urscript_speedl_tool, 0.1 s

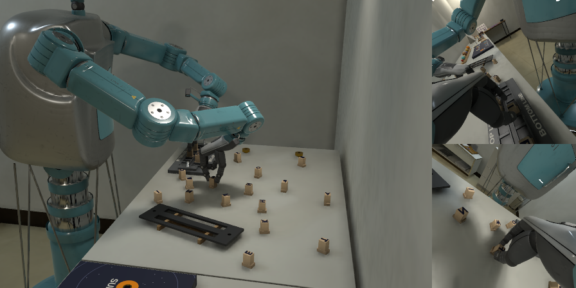R -10 533 1260, 0 100 0, -87 0 50, 5, tips 15 32 125, 16 61 126, 6 43 74. L -84 506 1474, -25 97 3, 15 0 99, 19, tips 16 -23 124, 15 -69 125, 6 -44 67. Base. Camera 564, 0 32 95, 100 0 0

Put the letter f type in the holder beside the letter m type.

speedl(in_tool([-0.008, 0.007, -0.062, 0.00, 0.00, 0.00]), a=5) # right
rq_move(254) # right
set_thumb([0.010, 0.037, -0.016]) # right
set_index([0.014, -0.045, -0.007]) # right
set_middle([0.002, 0.001, -0.014]) # right
speedl(in_tool([-0.176, 0.014, -0.091, 0.23, -0.01, -0.86]), a=5) # left
rq_move(205) # left
set_thumb([0.000, 0.000, 0.000]) # left
set_index([0.000, 0.000, 0.000]) # left
set_middle([0.000, 0.020, 0.028]) # left
set_base([0.000, 0.000, 0.00])
